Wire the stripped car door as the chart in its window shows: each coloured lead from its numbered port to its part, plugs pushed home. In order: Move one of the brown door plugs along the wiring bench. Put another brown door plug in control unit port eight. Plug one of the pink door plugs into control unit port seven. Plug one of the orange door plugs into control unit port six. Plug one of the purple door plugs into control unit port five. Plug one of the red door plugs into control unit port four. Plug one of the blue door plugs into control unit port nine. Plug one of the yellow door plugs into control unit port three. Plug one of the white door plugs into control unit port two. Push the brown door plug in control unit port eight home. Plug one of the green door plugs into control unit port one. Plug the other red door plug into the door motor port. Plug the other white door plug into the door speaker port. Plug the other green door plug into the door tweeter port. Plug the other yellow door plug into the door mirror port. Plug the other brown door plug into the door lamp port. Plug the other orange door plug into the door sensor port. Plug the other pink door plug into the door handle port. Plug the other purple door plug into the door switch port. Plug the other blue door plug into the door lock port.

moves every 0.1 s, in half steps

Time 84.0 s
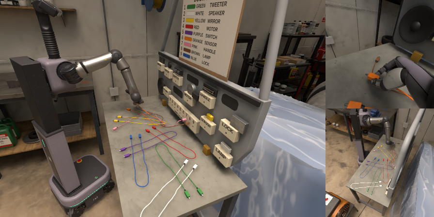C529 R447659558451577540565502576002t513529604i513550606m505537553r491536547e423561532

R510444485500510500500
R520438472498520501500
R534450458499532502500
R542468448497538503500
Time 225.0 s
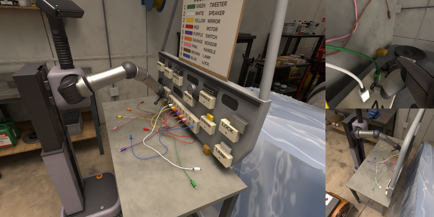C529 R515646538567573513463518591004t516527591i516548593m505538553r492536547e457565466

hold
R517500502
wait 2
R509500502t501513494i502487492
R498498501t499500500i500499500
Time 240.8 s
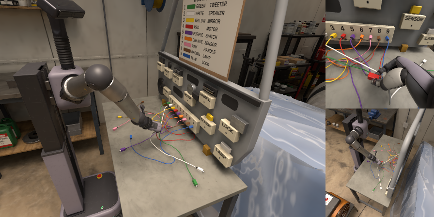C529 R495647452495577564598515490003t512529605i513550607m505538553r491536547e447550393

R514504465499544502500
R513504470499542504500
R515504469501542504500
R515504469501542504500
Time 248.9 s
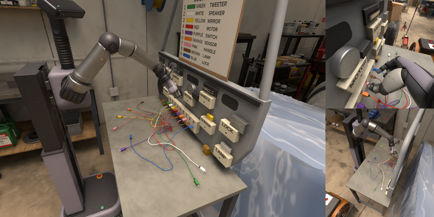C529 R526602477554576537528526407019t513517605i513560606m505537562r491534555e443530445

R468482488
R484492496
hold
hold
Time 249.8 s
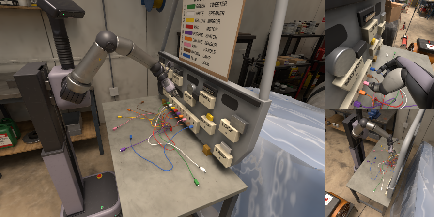C529 R523601476553576537527526407017t513519604i513560606m505537562r491534555e443528438

Re551546427
Re550554431
Re548560438
Re542560448
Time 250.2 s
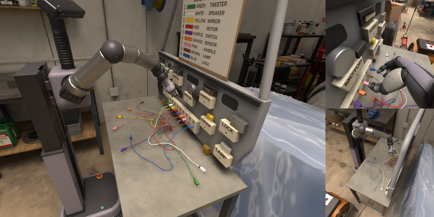C529 R523601476553576537527526407017t513519604i513560606m505537562r491534555e451537426

hold
Re516524481
hold
hold
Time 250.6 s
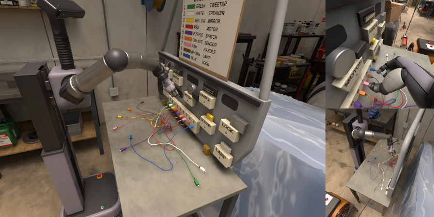C529 R524600476553576537527526407017t513519604i513560606m505537562r491534555e455542421

hold
hold
R498506499496500499500
R497516497489500497500
R498532492480498493500
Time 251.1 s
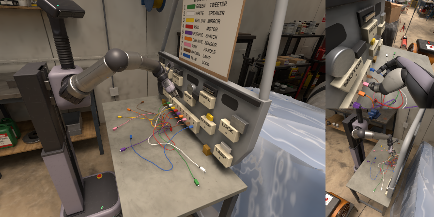C529 R524602475554577535527524407017t513519604i513560606m505537562r491534555e455542422

R499546488470496489500
R500556484465494486500
R499562482463494485500
R499566482460494484500
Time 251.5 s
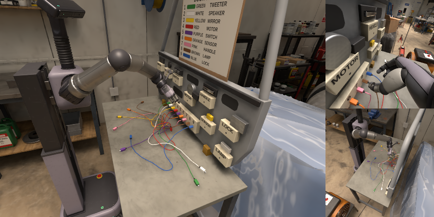C529 R524610472558578523531505405017t513519604i513560606m505537562r491534555e457544427

R499570480458494482500
R499572480458492482500
R499570480458492482500
R501568481460494484500
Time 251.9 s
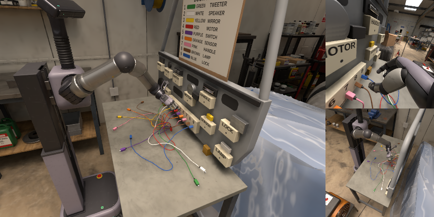C529 R524622468565576507534479408017t513519604i513560606m505537562r491534555e460548437

R504566484464494483500
R514562492469494485500
R525556502476496488500
R540548510486498493500
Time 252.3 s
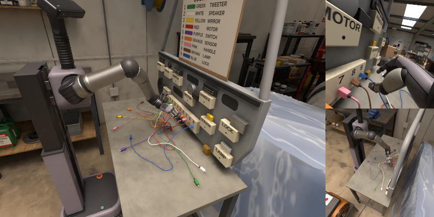C529 R527633466571570495534459415017t513519604i513560606m505537562r491534555e462557446

R548540516493498496500
R548532518
R540526516
R529522509500500500500
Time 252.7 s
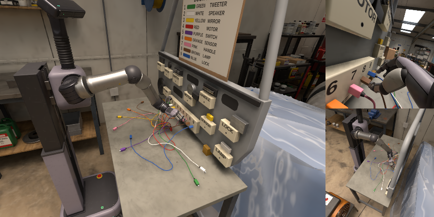C529 R535639468572569493534456417017t513519604i513560606m505537562r491534555e464566451

R521520503
R516518498
R514518496
R512514499
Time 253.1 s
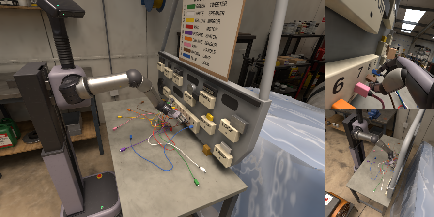C529 R539643468572569493534456417017t512519604i513560606m505537562r491534555e465571452

R508512500
hold
Rt502499501
hold
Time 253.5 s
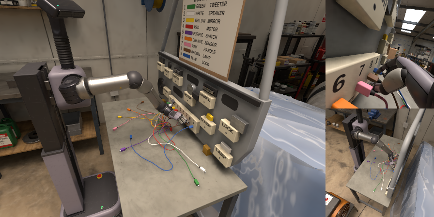C529 R540645468572569494534456417017t511519605i513560606m505537562r491534555e465573452

Rt503499501
Rt503499500
hold
Rt502506500i500494500
hold
Rt501505500i500494500
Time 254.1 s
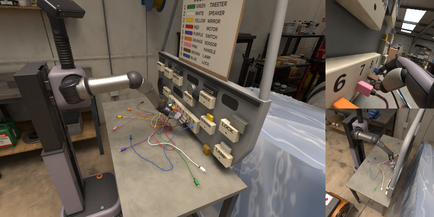C529 R540645468572569494535456417010t512524605i513555606m505537562r491534555e465573452

R499498502t501505500i501494500
Rt501500500i501494500
Ri501494500
Ri500494500
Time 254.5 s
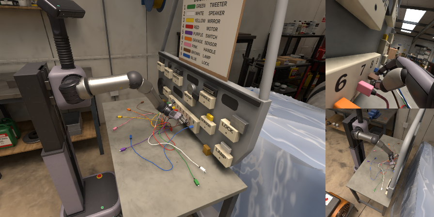C529 R540645468572569494534456417006t512524605i514549606m505537562r491534555e465573452

Rt501503499i500497499
Rt501511497i501492496m500500499r500500499
Rt502518495i503486494m500500497r500500497
Rt501513496i502490496
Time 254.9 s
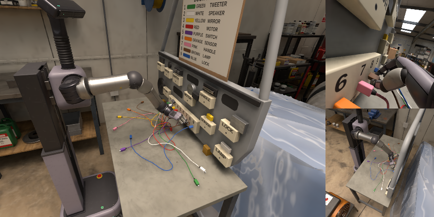C529 R540645468572569493534456417003t512527604i514548605m505537561r491534553e465573452

Rt501509497i501492497m500500497
Rt501509498m500500497r500500498
Rr500500498
Rm500500497r500500498
hold
Rm500500498r500501498
Rt501509497m500500498
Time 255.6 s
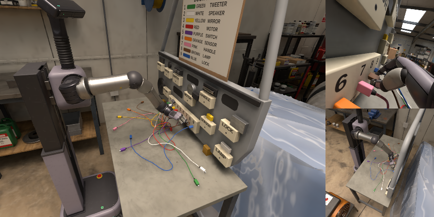C529 R540645468572569494534456417004t512526605i513549605m506537555r491535549e465573452

R498498499
Rm500500498r500501498
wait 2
R493498498
R488498495
hold
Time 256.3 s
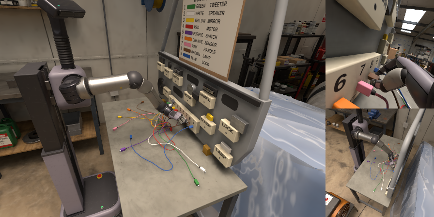C529 R540645468572569494534456417004t513526604i513548605m506537553r491536547e465573452

Rt500512497i502490497m500501499r500501500
R491496498t499514496i502488496
Rt499515495i502486495
Rt499517494i502484493
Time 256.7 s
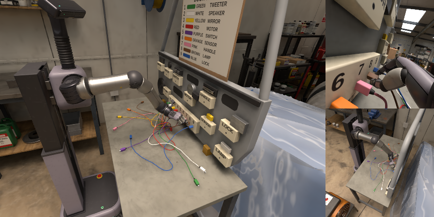C529 R540645468572569494534456417004t514526605i514548605m506538552r491537547e465572452

Rt500519493i503482492
R494496500t500522491i504479490
R499496502t500524490i504478489
R502496508
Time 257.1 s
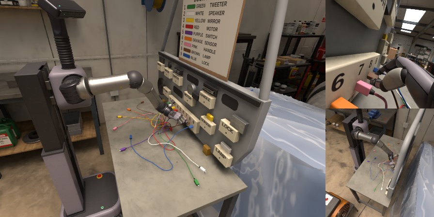C529 R540645468572569494534456417003t514527604i514548605m506538552r491537547e465572452

R505498511
R507498513t501520492i503481491
R510500514t501521492i503479490
R512500515t502521492
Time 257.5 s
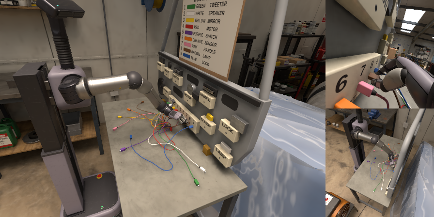C529 R540645468572569493534456417003t511528604i513549605m506538552r491537547e465574453

R515500517t503520492
R515500517
Rt505519493
hold
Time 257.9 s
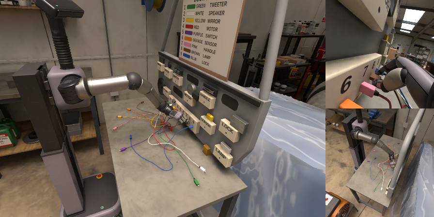C529 R541645469572569493533456417002t508529604i513549606m506538552r491537547e465575453

hold
R503500505t505515495i503483493
R498498499t502505499i501494498
R497498497t500499500i500501500
Rt500498500i500502500
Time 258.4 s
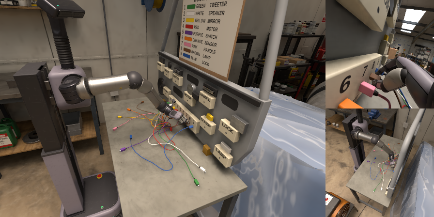C529 R541644469572569493534456417005t508527604i513551606m506538552r491537547e465573453

Rt500497500i500503500
Rt500496500i499504500
Rt503490500i500508499m500499504r500498503
Rt504489500r500498505
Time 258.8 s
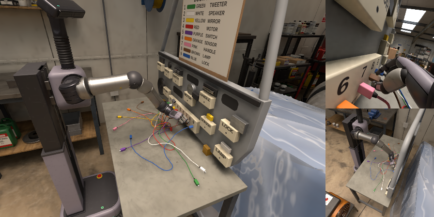C529 R541644468572569494534456417011t509523604i513557605m506537554r491535549e465573452

Rt505489501i500504500m500499506r500498506
Rt505490501m500500505r500499505
Rt505491501m500500505
R498498509t503498501i500499500m499500504r500500502
